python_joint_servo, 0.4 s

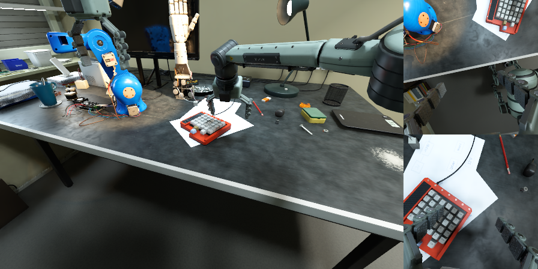R joints 105 -10 -111 49 -86 72 -120, 725 117 72, 42 -5 -90, -1 -100 5, 116. L joints -21 131 29 81 127 -97 11, 511 425 262, 0 0 -100, 0 -100 0, 116. Torso joints 223. Camera 152 29 362, 78 27 -56, 33 -94 0
right.servo_j([1.837, -0.171, -1.931, 0.855, -1.507, 1.252, -2.100])
right.gripper.move(0.116)
left.servo_j([-0.367, 2.278, 0.505, 1.418, 2.213, -1.691, 0.198])
left.gripper.move(0.116)
torso.move(0.223)

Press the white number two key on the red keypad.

right.servo_j([1.829, -0.177, -1.941, 0.853, -1.523, 1.232, -2.089])
left.servo_j([-0.367, 2.278, 0.505, 1.417, 2.214, -1.692, 0.197])
